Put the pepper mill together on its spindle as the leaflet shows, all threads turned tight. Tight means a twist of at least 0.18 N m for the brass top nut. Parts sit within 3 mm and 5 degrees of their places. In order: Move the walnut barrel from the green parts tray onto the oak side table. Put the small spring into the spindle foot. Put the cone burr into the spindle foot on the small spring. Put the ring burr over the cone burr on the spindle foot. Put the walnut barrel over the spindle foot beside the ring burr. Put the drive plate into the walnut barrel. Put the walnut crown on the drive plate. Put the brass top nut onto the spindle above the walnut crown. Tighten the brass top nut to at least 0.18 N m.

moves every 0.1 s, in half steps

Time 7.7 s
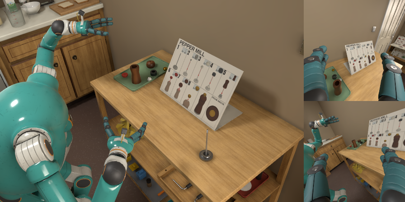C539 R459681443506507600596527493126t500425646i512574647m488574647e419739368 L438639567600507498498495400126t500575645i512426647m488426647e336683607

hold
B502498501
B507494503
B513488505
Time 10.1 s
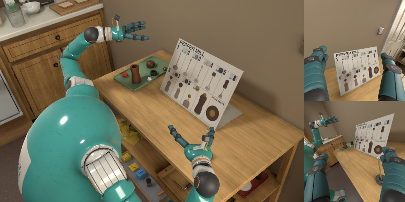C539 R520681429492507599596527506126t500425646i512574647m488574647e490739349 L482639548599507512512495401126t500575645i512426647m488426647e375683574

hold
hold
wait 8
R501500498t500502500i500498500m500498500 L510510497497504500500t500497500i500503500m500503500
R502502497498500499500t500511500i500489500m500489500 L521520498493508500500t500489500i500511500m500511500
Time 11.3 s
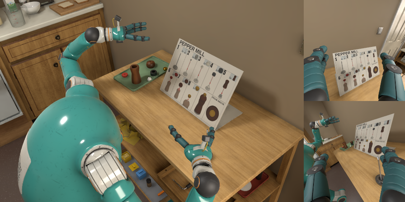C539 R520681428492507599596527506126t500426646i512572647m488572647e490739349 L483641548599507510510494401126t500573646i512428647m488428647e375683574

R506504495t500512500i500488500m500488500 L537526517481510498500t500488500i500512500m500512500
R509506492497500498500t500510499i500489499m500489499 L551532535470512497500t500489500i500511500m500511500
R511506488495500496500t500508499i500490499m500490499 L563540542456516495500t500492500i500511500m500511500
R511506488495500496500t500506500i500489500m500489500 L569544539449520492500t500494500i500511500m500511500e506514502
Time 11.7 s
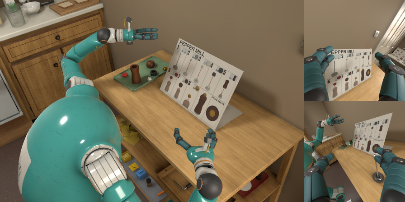C539 R522682426492510599597525506100t500440645i512557646m488557646e491738348 L495649555600506498500468405099t500559646i512443647m488443647e375686574

R512508487495500496500t500506500i500489500m500489500 L565542523446522489500t500495500i500511500m500511500e512510504
R512508487495500496500t500506500i500494500m500494500 L558536506443522490500t500495500i500511500m500511500e520508507
R512506487496500495500t500507500i500496500m500496500 L549522491444522488500t500493499i500511495m500511495e521504508
R512506487496500495500t500500501i500497500m500497500 L542512484444522488500t500492500i500510493m500510493
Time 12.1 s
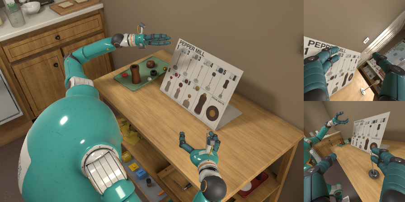C539 R525684424492513599597522505084t500447646i512549647m488549647e491737346 L507655555598493481481433428078t500552646i512457645m488457645e379687575

R512508487495500496500t500512501i500487500m500487500 L537502477444522488500t500491500
R512508487495500496500t500503500i500499500m500499500 L533494475444522488500t500491496
R514508488495500496500t500506499i500497500m500497500 L530486477443520490500t500491493
R514508488495500496500t500498499i500506500m500506500 L528480479443518493500t500495500i500506499m500506499
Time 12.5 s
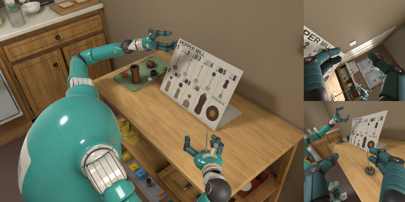C539 R528686421492517598598520504074t500453646i512544647m488544647e492736345 L514653550593475474467412466063t500541641i512461640m488461640e387689578

R512506487495500496500 L527476480442516494500t500500499i500499500m500499500
R512508487495500496500 L526474485441514496500t500496500i500502500m500502500
R512508487496500495500 L524476491441512499500t500488496i500506499m500506499
R512508487496500495500 L526476495440510500500t500498498i500499500m500499500
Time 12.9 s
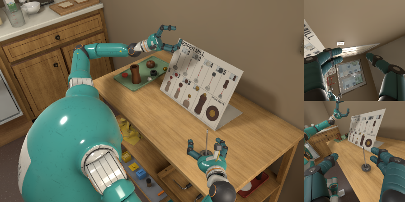C539 R531688418493520598599516504079t500451646i512548647m488548647e492734344 L519647548590462479463408511051t500534641i512466639m488466639e394679580

R512508487495500496500 L528478499439508502500t500503497i500497500m500497500
R512506487495500496500 L528482503441504506500t500506499
R512506487 L527490510440500510500e530412490
R512508487497500498500 L525496516440496513500e526378475
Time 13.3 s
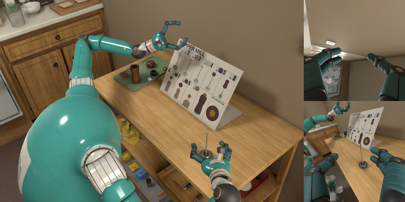C539 R533689415493523597599514504079t500451646i512548647m488548647e493733343 L525644550591459496467421551060t500539639i512462640m488462640e401664579

R512508487495500496500 L520504523442490517500e522386467
R512506487496500495500 L517512528444486521500e516420472
R511506488496500495500 L508518533446482522500e509454482
R511508488495498496500 L499524539448476523500e502470487
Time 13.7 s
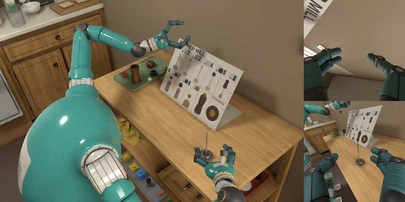C539 R536691412494526596599511503079t500451646i512548647m488548647e493732342 L527647558595476521469443576061t500540639i512462640m488462640e404646574

R512508487495498496500 L487530545452472524500e492482491
R514508488495500496500 L473536550455468527500e484482491
R514506488495500496500 L459540552457466528500e478474486
R512506487496498495500 L448544553457464528500e471454471
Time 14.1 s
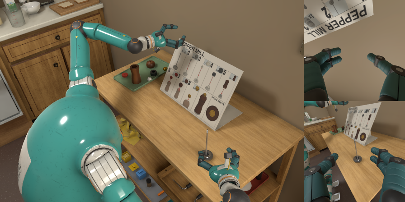C539 R539692410494530595600508504079t500451646i512548647m488548647e494730341 L520655570588504547457464583061t500540639i512462640m488462640e401642572

R512508487 L432546554460462527500
R512508487497500498500 L419546555460458527500
R512508487495500496500 L411546549461460526500
R512508487495498496500 L409548542462462524500e458472466
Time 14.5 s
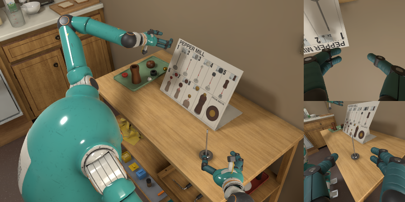C539 R542694407494532595600506505079t500451646i512548647m488548647e495729340 L501665582568535565439478576061t500540639i512462640m488462640e392630561

R512508487495498496500 L407546535462462524500e458500486
R513508490496500495500 L407548528459466525500e458514496
R513508490496500495500 L404550518459468525500e456518495
R512508487495498496500 L404552508458472523500e458522496
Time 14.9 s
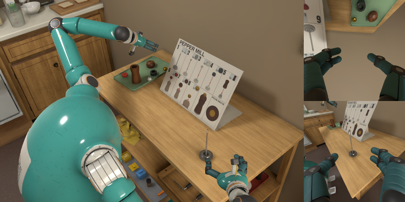C539 R545696404494535594600503506079t500451646i512548647m488548647e495728340 L479677587543564564423488563061t500540639i512462640m488462640e382631559

R512508487497498498500 L408556499452476524500e460528497
R512506487497500498500 L414558491450478523500e464528498
R510506490497500498500 L431552486456484519500e473526503
R509504492498498496500e498488489 L449538485464492515500e483516500
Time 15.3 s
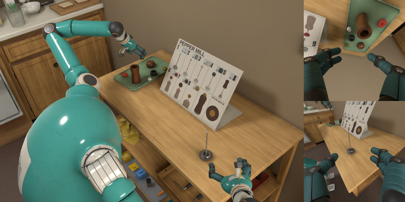C539 R547697401494537593600501506079t500451646i512548647m488548647e496726339 L462689584525587542416498554061t500540639i512462640m488462640e373637558

R506504495e495486484 L470528487474496511500
Re495488484 L483516492485498506500
R501500498 L492506497492500504500
hold
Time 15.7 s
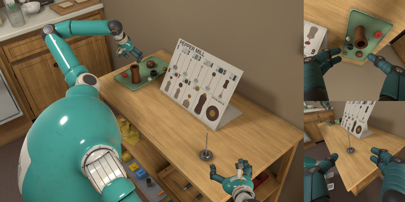C539 R548698401493537593600500507079t500451646i512548647m488548647e495724336 L458692582521592533416500554061t500540639i512462640m488462640e372638557

hold
hold
L499512504500496500500
L497522510500490500500
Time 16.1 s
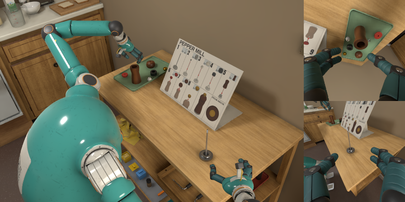C539 R548698401494537593600500507079t500451646i512548647m488548647e495724336 L458694582520592533414500552061t500540639i512462640m488462640e372638557

L495524516500478500500
L494524521500468500500
L494524521500462500500
L494524521499458502500
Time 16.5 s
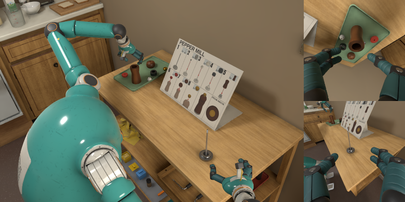C539 R548698401494537593600500507079t500451646i512548647m488548647e495724336 L457698586513592537406500533061t500540639i512462640m488462640e375637559

L496522519499462502500
L497520518500470500500
L498522513500480500500
L500522510500488500500
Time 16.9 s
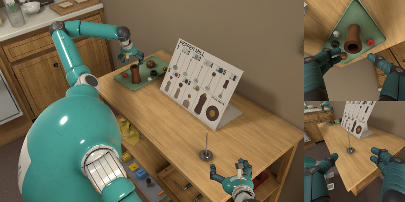C539 R548698401494537593600500507079t500451646i512548647m488548647e495724336 L455704590503592539400500510061t500540639i512462640m488462640e380637562

L501514506
hold
hold
hold
L502508501
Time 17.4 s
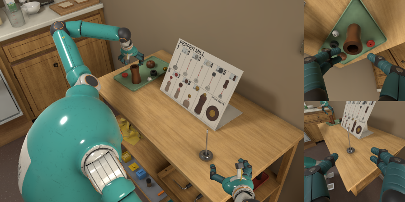C539 R548698401494537593600500507079t500451646i512548647m488548647e495724336 L455705591503592539400500509061t500540639i512462640m488462640e381637562

L500518503
L502528504
L503532502
L502534501
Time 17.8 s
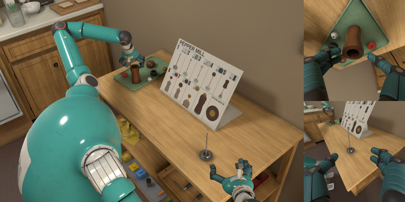C539 R548698401494537593600500507079t500451646i512548647m488548647e495724336 L456710591503592539400500509061t500540639i512462640m488462640e383638564

L502532501
L500528500
L500522500
L500516500
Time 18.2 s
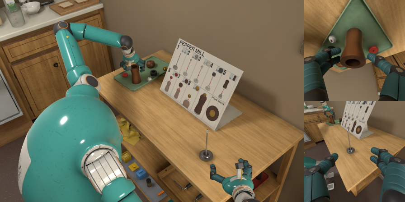C539 R548698401494537593600500507079t500451646i512548647m488548647e495724336 L456716592503592539400500509061t500540639i512462640m488462640e384638565

L500510500
hold
L500502500
hold
hold
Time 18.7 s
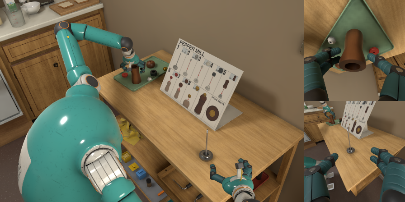C539 R548698401494537593600500507079t500451646i512548647m488548647e495724336 L456718592503592539400500509061t500540639i512462640m488462640e385639565

Lt500498497i500504494m500504494
Lt500489491i500512491m500512491
Lt500489491
Li500503496m500503496
Lt500499500i500496500m500497500
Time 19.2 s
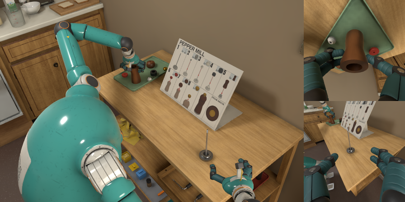C539 R548698401494537593600500507079t500451646i512548647m488548647e495724336 L456718592503592539400500509043t500531631i512471632m488471632e385639565

Lt500503505i500499500m500499500
Lt500499505i500505499m500504499
Lt500494501i500509496m500508496
L500498500t500492497
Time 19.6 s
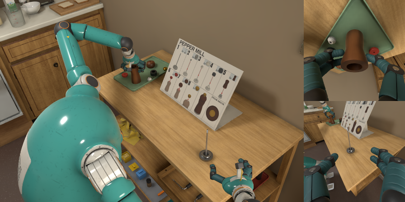C539 R548698401494537593600500507079t500451646i512548647m488548647e495724336 L456718592503592539400500509043t500532635i512472631m488471631e385639565

L501490498t500491492i500507497m500508497
L504482495i500506499
L511482478m500507499e502510507
L521486461
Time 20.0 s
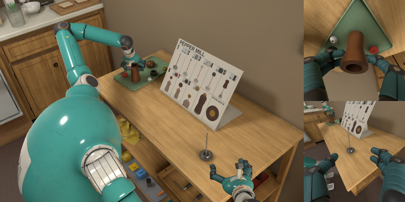C539 R548698401494537593600500507079t500451646i512548647m488548647e495724336 L457715590503592539400500509042t500531631i512473630m488472630e385639565

L532492444i500507498
L540498430
L548500416
L553500405
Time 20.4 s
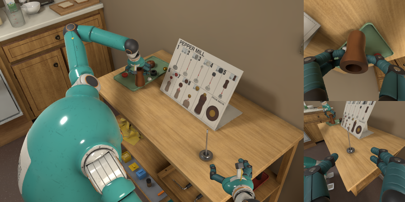C539 R548698401494537593600500507079t500451646i512548647m488548647e495724336 L466714575503592539400500509042t500531631i512473630m488472630e394647573

L559500397t500493498
L564502391499498502500e653602536
L564502391e664590510
R501502498 L565500386499500502500e664552485
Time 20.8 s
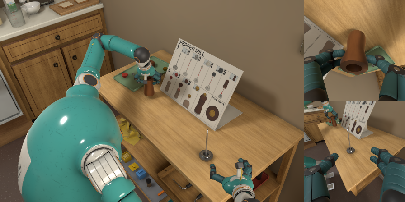C539 R548698401494537593600500507079t500451646i512548647m488548647e495724336 L478714555503592539400500508042t500531631i512473630m488472630e425667580

L561502391e647510463
L558500396e629474451
L553502405e610462442
Re498496499 L549500414e589458441
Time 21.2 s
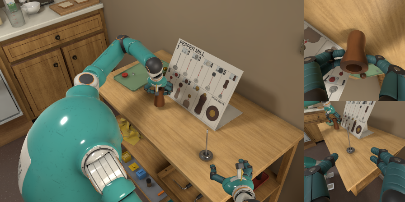C539 R548698401494537593600500507079t500451646i512548647m488548647e495724336 L494715530503592539400500508042t500531631i512473630m488472630e454665570

L543502422e573458442
L537502430e561464445
L533502442500502500500e548464449
L529506451t500493498i500507497m500508497e539470454
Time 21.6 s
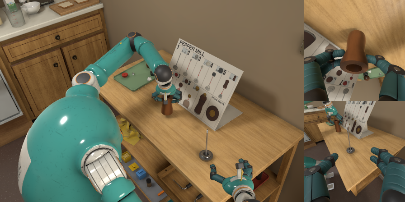C539 R548698401494537593600500507079t500451646i512548647m488548647e495724336 L503715515503592539400500508042t500531631i512473630m488472630e468656558

L520510463e528482466
L515514474e518492479
L508518486
L504516495
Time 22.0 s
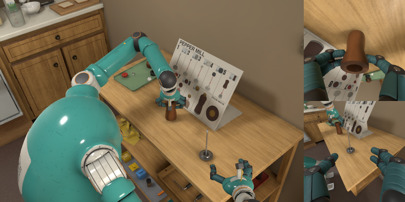C539 R548698401494537593600500507079t500451646i512548647m488548647e495724336 L506718509503592539400500509042t500532631i512474630m488473630e473654552

hold
L500502500
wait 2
L500500500
L500504500
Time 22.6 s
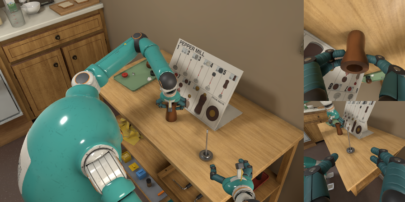C539 R548698401494537593600500507079t500451646i512548647m488548647e495724336 L506719509504592539400500509042t500532631i512474630m488473630e473655552

L500506500
hold
L500504500
L500500500
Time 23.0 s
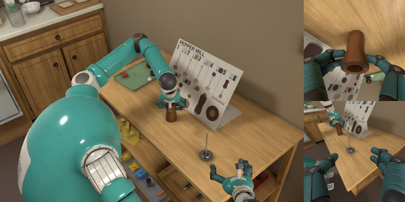C539 R548698401494537593600500507079t500451646i512548647m488548647e495724336 L506720509504592539400500509041t500532631i512474629m488473629e473655552

hold
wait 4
Lt500495499i500504499m500504499
Lt500499500i500501500m500501500
Lt500501501i500499500m500499500
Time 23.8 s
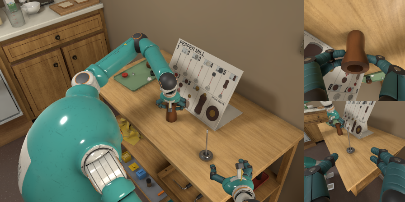C539 R548698401494537593600500507079t500451646i512548647m488548647e495724336 L506720509504592539400500509042t500533632i512474629m488473630e473655552

Lt500502504i500497500m500497500
Lt500503505i500496500m500496500
Lt500505508i500491508m500492508
Lt500505505m500492508
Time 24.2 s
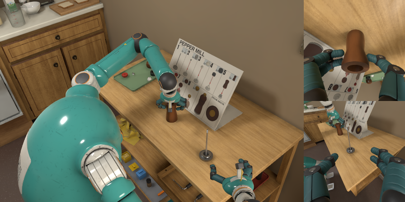C539 R548698401494537593600500507079t500451646i512548647m488548647e495724336 L506720509504592539400500509051t500537637i512469631m488468632e473655552

Lt500502500i500494507
Lt500501499i500497503
hold
Lt500500499
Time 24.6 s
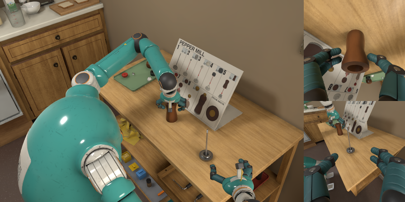C539 R548698401494537593600500507079t500451646i512548647m488548647e495724336 L506720509504592539400500509060t500539639i512462638m488462638e473655552

hold
hold
hold
L498498499
hold
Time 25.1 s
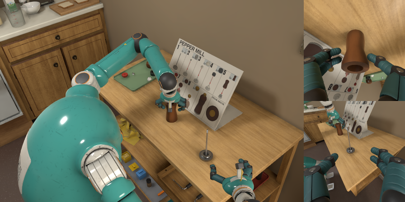C539 R548698401494537593600500507079t500451646i512548647m488548647e495724336 L506720509504592539400500509060t500539638i512462638m488462638e473655552

L500492500
L502478501
L498460506e484460501
L490444517e470448510
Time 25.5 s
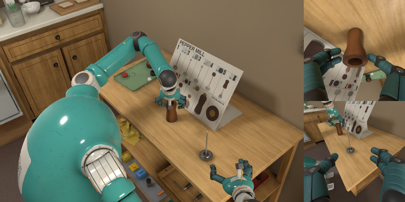C539 R548698401494537593600500507079t500451646i512548647m488548647e495724336 L506717509503592539400500509060t500539637i512462638m488462638e472651552

L486444522e465456517
L491468516e481480508
hold
hold
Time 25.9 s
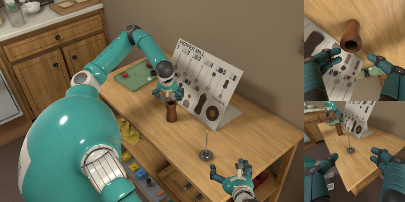C539 R548698401494537593600500507079t500451646i512548647m488548647e495724336 L504708512504592539400500509060t500539637i512462638m488462638e467646554

hold
L477506545t500496496i500507492m500507493
L452510591500504497500t500488492i500512492m500512493
L439514609499508494500i500512494m500512494
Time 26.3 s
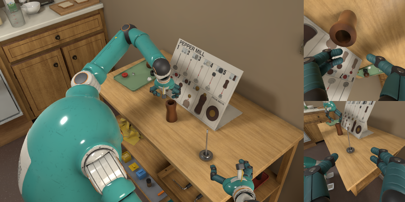C539 R548698401494537593600500507079t500451646i512548647m488548647e495724336 L499709522504592539400501510049t500534634i512469633m488469633e459647562

L437516608499512492500i500510498m500510498
L440516607499514492500t500497498i500512499m500511499
L441516606499516492500t500498500i500505500m500505500
L441516606499518492500t500497500i500505500m500505500
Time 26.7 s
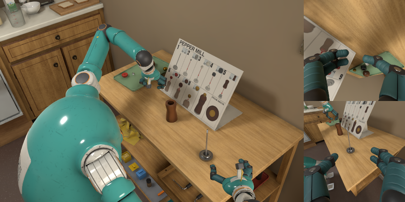C539 R548698401494537593600500507079t500451646i512548647m488548647e495724336 L485712545514592536402507520029t500527629i512481631m488481631e426652577

L441514606498518489500t500492500i500503500m500503500
L440514607498518489500t500494500
L439516609498518489500e329516462
L442516609500518490500t500496500e351520452
